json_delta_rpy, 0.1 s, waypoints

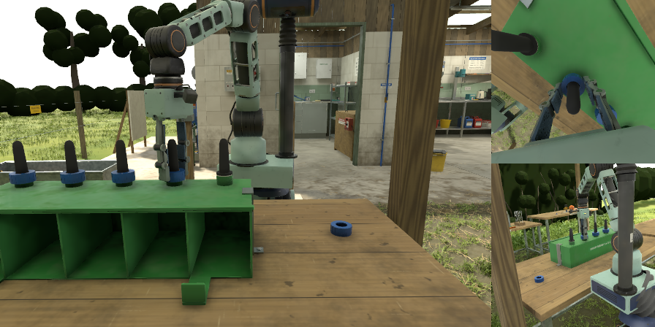R 494 -105 178, 0 0 -100, 93 -36 0, 49. Base. Camera 1193 180 350, -96 -16 -21, -16 99 -1

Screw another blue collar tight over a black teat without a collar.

{"arm": {"position": {"x": 0.0, "y": -0.2, "z": 0.1}, "rotation": {"roll": 0.2, "pitch": -0.1, "yaw": -42.0}, "grip": 0.29}, "base": {"forward": -0.5, "left": -0.3, "turn_left": 0.0}}
